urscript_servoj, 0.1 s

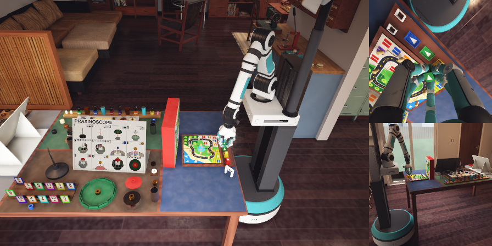R joints -46 22 135 -6 26 -28, 315 250 861, 1 -6 -100, 18 98 -6, 20, tips 0 -19 145, 14 -3 145, 10 11 144, -11 16 145, -17 -6 147. Torso joints 689. Base. Camera 608 1384 1880, -3 -80 -60, -100 2 2
servoj([-0.8058, 0.3857, 2.3485, -0.1106, 0.4464, -0.4861])
rq_move(223)
set_thumb([0.000, -0.019, 0.145])
set_index([0.014, -0.003, 0.145])
set_middle([0.010, 0.011, 0.144])
set_ring([-0.011, 0.016, 0.145])
set_little([-0.017, -0.006, 0.147])
set_torso([0.689])
set_base([0.000, 0.000, 0.0000])

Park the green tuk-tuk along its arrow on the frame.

servoj([-0.7906, 0.3824, 2.4090, -0.1589, 0.3951, -0.7512])
rq_move(247)
set_thumb([0.000, -0.010, 0.140])
set_index([0.001, -0.008, 0.139])
set_middle([0.000, 0.012, 0.142])
set_ring([-0.003, 0.000, 0.135])
set_little([0.004, 0.002, 0.133])
